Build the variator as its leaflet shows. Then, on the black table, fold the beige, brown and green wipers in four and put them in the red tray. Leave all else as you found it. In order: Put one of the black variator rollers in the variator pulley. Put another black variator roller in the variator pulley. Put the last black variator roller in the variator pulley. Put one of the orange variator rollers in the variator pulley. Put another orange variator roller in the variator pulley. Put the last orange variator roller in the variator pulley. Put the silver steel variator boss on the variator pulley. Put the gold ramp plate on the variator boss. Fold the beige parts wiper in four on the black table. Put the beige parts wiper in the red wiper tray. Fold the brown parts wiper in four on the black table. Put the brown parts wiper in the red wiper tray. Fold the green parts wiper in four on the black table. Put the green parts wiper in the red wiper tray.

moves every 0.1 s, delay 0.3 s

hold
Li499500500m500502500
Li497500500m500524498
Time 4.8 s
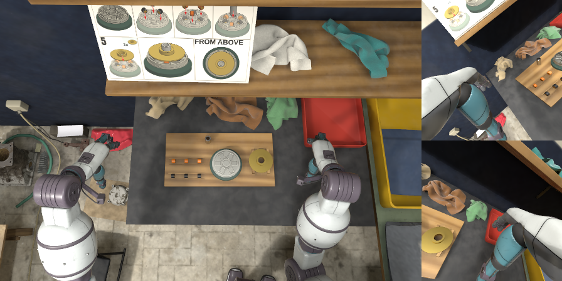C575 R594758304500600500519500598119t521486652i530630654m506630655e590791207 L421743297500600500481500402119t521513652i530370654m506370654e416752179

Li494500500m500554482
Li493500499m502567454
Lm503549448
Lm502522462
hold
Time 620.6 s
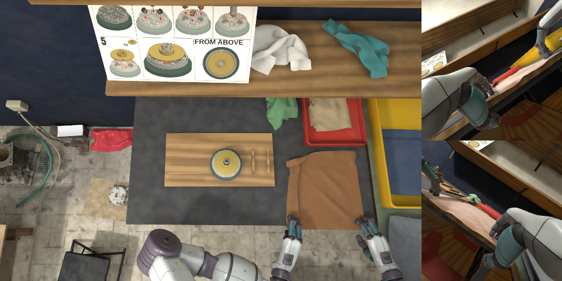C575 R650800242493585552488448584050t521523653i530593654m506595655e747715144 L583803245518570569482571432053t521477653i530404655m505403655e464752227

Rm500495499 L501502494i500505500
R500502497m500494499 L500502494i500505500m500508498
Rm500492498 L500502495i500506500
L500502496m500509498
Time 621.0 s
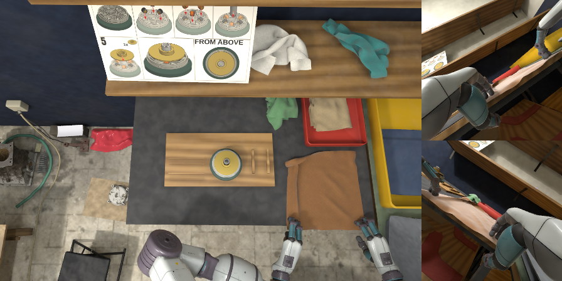C575 R650800241493585552488447584052t521523653i530593654m506597656e748715143 L583803243518570569482571432052t521477653i530405654m506404655e465753226

R500500499m500491498 L500500497
R501498499 L500498498i500507499m500509498
R501496499m501491498 L500496498e500497503
R500495499 L500494499
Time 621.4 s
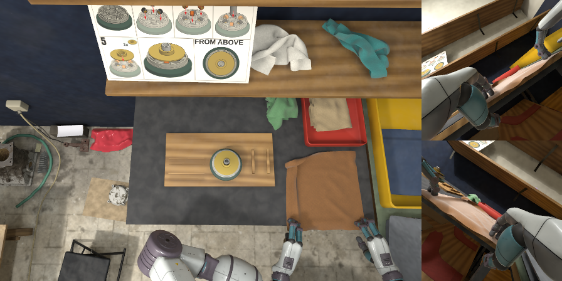C575 R650800241493585552488448584051t521523653i530593654m505596655e748715142 L583803242518570569482571432051t521477653i530406655m506405655e465754226

R499495501m501500500 L501494500
R499497502m500505501 L501495501i500497500m500497501
R499499506 L503497503i500495501m500494502
R499501510m499504501 L504498506
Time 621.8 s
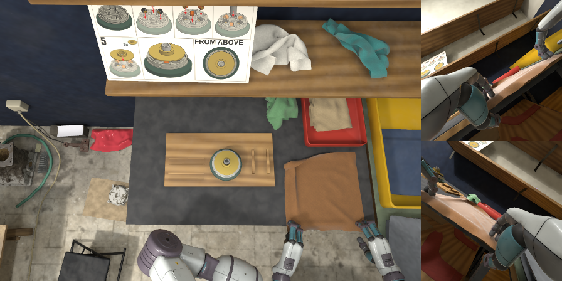C575 R650799240493586551488448585047t521523653i530593654m506587653e748714142 L583801241518571568482571432044t521477653i530412654m506413653e465753226

R498502512 L505499507
R498502511m500501500 L504499506m500499500
R499501508 L503500503
R500501504 L502500502
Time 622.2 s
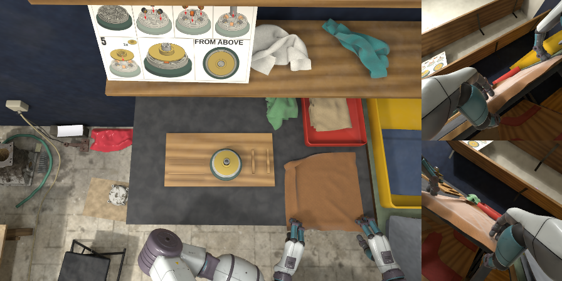C575 R650799243493586551488448585049t521523653i530593654m506592654e748714143 L584800243518571568482571432049t521477653i530407655m506408655e465753227

hold
R500500500
hold
hold
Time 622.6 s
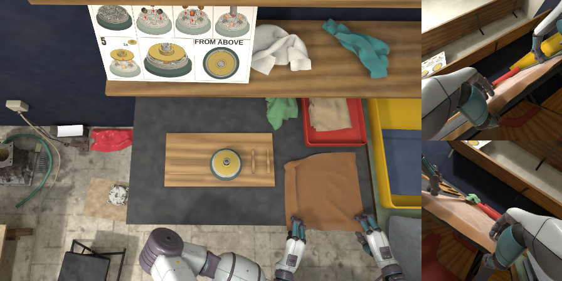C575 R649799246493586551488448585050t521523653i530593654m506593654e747715146 L585800244518571568482571432049t521477653i530407655m506407655e466753227

R499501501t500499500m500501500 L500503500502500499500i500499500m500499500
R499502501 L499505500504500499500t500501500m500498500
R499503503e499499506 L499506500505500499500e503503500
R500502504 L499504502504500499500e502501501
R500501506 L500503507503500499500e501499502
R500501507 L500502510
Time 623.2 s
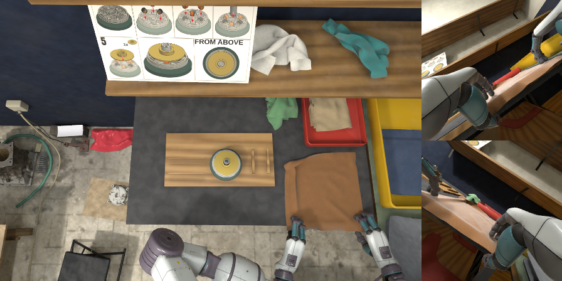C575 R649799246493586551488448585050t521523653i530593654m506594654e747716146 L585801245518569570482573433050t521477653i530407655m506407655e466753227

R500500506 L500499508
R500500504 L500498504
R500498501 L500496501
R500496501 L500494500
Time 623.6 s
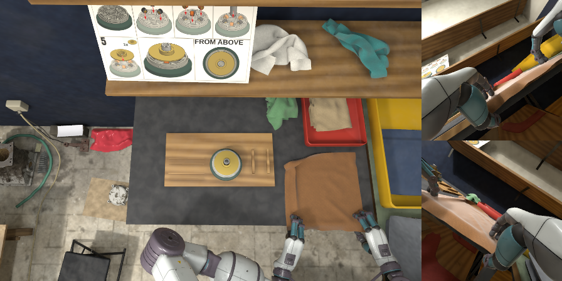C575 R649800249493586551488448585051t521522653i530593654m506594654e747716148 L585802247519565573483576437051t521478653i530406655m506405655e467753228

R500495500 L500492499
R500496500 L500492498
R500496500 L500492498
R500496500 L500493498e500497503
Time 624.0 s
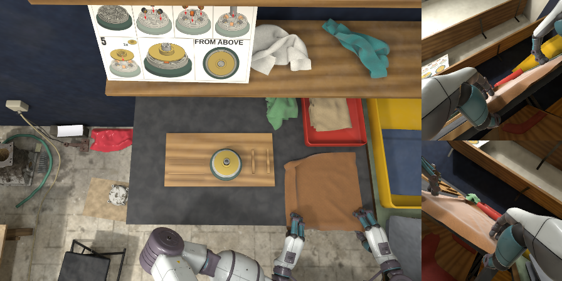C575 R649799250493586551488448585051t521522653i530593654m506594654e747715149 L585800248519566573483576437051t521478653i530406655m506405655e466752228

R500495500 L500493498
R500495500 L500492498
R500494500 L500492499
R500495499 L500492499
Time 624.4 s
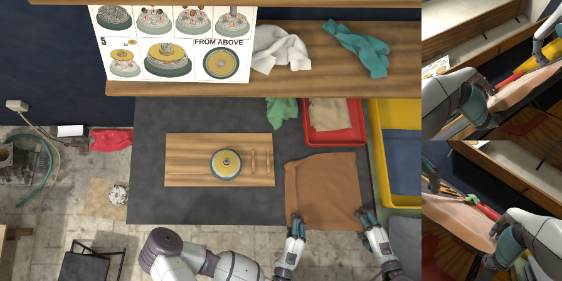C575 R649797250493586551488448585051t521522653i530593654m506594654e747715148 L585797247519566573483576437051t521478653i530406655m506405655e466752228

R500496499 L500494499
R500497500 L500495499
hold
R500499500 L500498500
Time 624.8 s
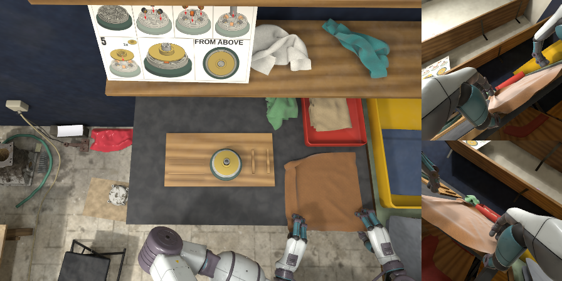C575 R649795250493586551488448585051t521522653i530593654m506594654e747714147 L585794247519566573483575437051t521478653i530406655m506405655e465751228

hold
hold
hold
R500500499t500502500i500499500m500498500 Lt501498500i500502500m500502500
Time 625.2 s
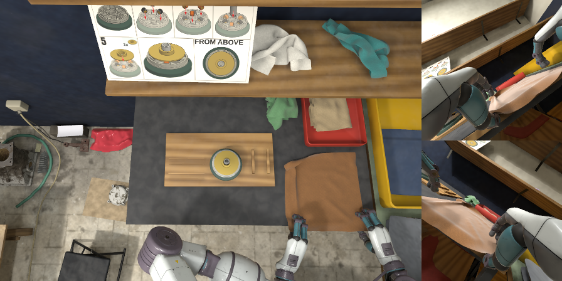C575 R649794249493586551488448585051t521522653i530593654m506594654e747713147 L585792246519566573483575437051t521478653i530406655m506405655e465751228

R500500498t500503500m500499500 L500501500t501496499i500503499
R500500497t501509499i500495500m500497500 L499502500t501490499i500507499m500504499
R500501497t500502500i500498500 L499502499t500497500i500504500m500503500
R501501498t500504500i500496500m500495500 L499502498t500497501i500503501m500505500
R501502498t499502500i500496500m500495500 L500502498t500499500i500502500m500502500
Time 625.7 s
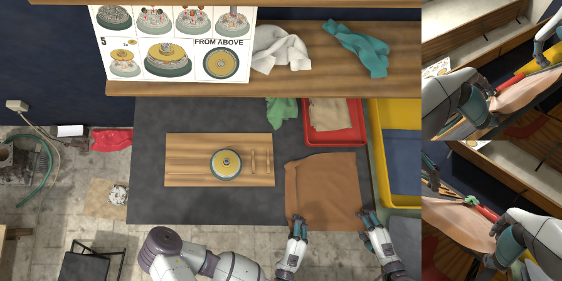C575 R649794249493586551488448585049t521524653i530593654m506593654e747713147 L585792246519566573483576437048t521476653i530408655m506407655e465751228

R501501498m500495500 L500503498t500501500
R500502497t500503500i500496500m500495500 L500503498t500498500i500504500m500503500e502500502
R500501498t500503500i500496500m500495500 L499502498t499496500i500504500m500505500
R500502498i500496500m500495500 L499502498i500505500
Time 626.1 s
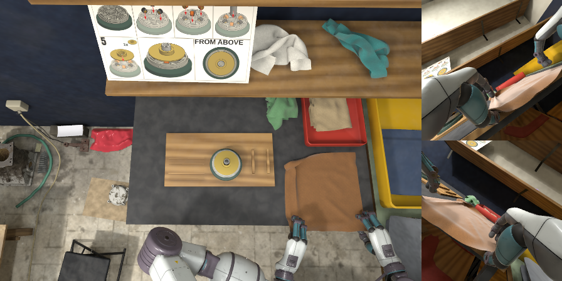C575 R649795248493586551488448585039t522529653i530588654m506588654e748713146 L585793246519566573483576437039t522471653i530413655m506411655e465751228

R501501498t500503500i500496500m500496500 Lt500496500i500504500m500505500
R501501497t500503500i500496500m500496500 L500502498t500496500i500504500m500505500
R500501497t500503500i500496500m500497500 L500502498t500496500i500504500m500505500
R500502497t500504500i500495500m500496500 L500503498t500496500i500504500m500505500
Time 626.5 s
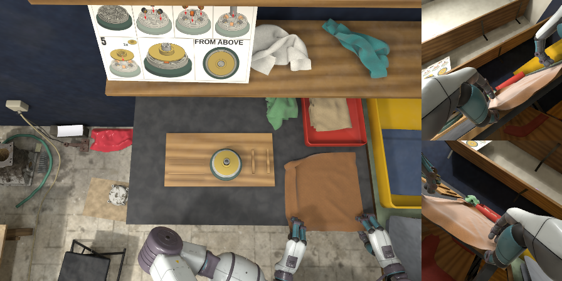C575 R649795247493586551488448585030t521532653i530583654m506582654e748714146 L585794245519566573483576437031t521468653i530417655m506415654e465751228

R500502497t500504500i500496500 L500502498t500496500i500504500m500505500
Rt500504500i500495500m500496500 L500502498t500496500i500504500m500505500
R500502498t500504500m500496500 L499502498t500496500i500504500m500504500
R500502498t500504500i500496500m500495500 L499502498t500496500i500504500m500504500
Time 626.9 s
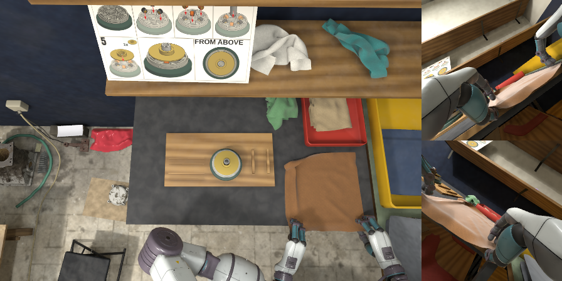C575 R649796246493586551488448585022t522535653i530578655m506578654e748714145 L585795244519566573483576437021t521464653i530422655m506421654e465752228

R500502497t500504500i500497500 L499502498t500496500i500504500m500504500
R501501497t500504500i500496500m500496500 L500502498t500496500i500504500m500504500e497505493
R501501497t500504500i500495500m500495500 L500502499t500496500i500506500m500505500
R500501498t500504500i500495500m500495500 L499502499t500495500i500506500m500505500
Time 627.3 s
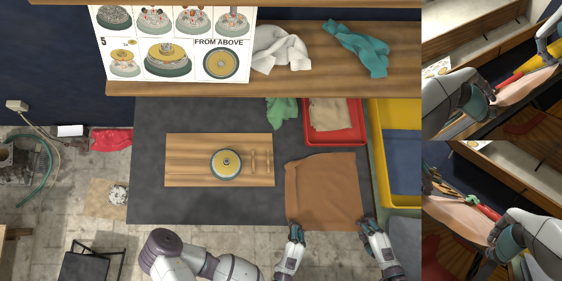C575 R650797245493586551488448585013t522540653i530573655m506573654e748714144 L584796243519566573483576437012t522459653i530427655m506427655e465753227

Rt499504500i500495500m500495500 L499502499t500495500i500506500m500505500
Rt499504500i500494500m500498499 Lt500495500i500506499m500505500
Rt500504500i500494499 Lt500495500i500506499m500505500
Rt500505500 L500499500t500493499m500505499
